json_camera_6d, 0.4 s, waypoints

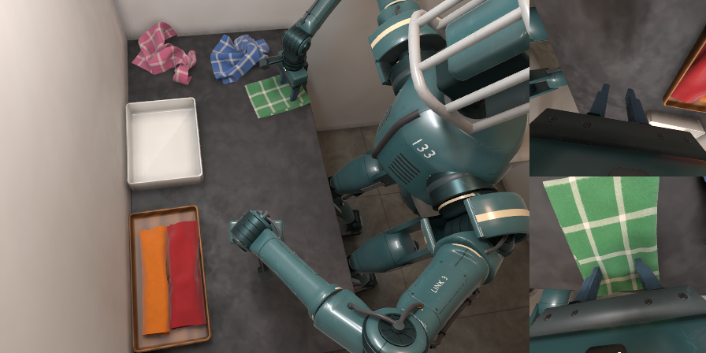R 74 -274 1284, -5 42 91, -42 -83 36, 60. L -11 130 953, 6 15 99, -100 2 6, 30. Camera 1063, 6 -42 -91
{"right": {"position": [0.074, -0.274, 1.284], "rotation": [-0.907, 0.357, -0.222, -0.417, -0.833, 0.363], "gripper": 0.060}, "left": {"position": [-0.011, 0.130, 0.953], "rotation": [0.014, 0.989, -0.147, -0.998, 0.023, 0.061], "gripper": 0.030}}

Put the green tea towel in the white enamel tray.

{"right": {"position": [0.094, -0.285, 1.292], "rotation": [-0.961, 0.225, -0.159, -0.271, -0.880, 0.391], "gripper": 0.060}, "left": {"position": [-0.011, 0.130, 0.953], "rotation": [0.014, 0.989, -0.147, -0.998, 0.023, 0.061], "gripper": 0.030}}
